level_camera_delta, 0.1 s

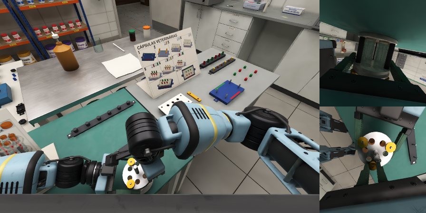R -34 460 155, 0 100 0, -50 0 86, 21. L -75 500 151, 97 25 3, -3 -1 100, 94. Base. Head 0 47. Camera 561, 0 73 68, 100 0 0

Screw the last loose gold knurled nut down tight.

R500498500500494500479 L500500500500500501490 B500500500
